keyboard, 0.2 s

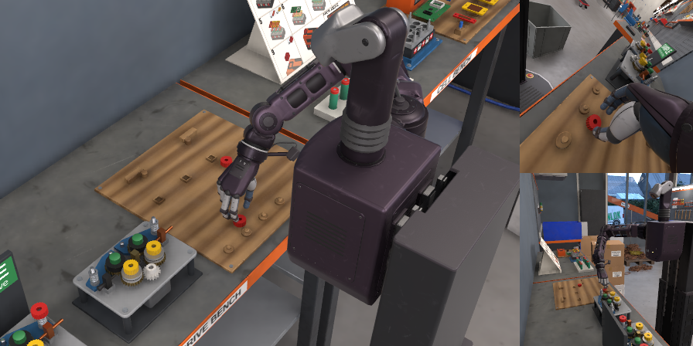R -9 1060 1070, 0 100 0, -61 0 -80, 31, tips 13 18 104, 20 61 105, 5 61 105, -8 34 55, -18 33 50. Base. Camera 1990, 2 67 75, 100 -3 0

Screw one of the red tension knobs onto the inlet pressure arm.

> f12 z6
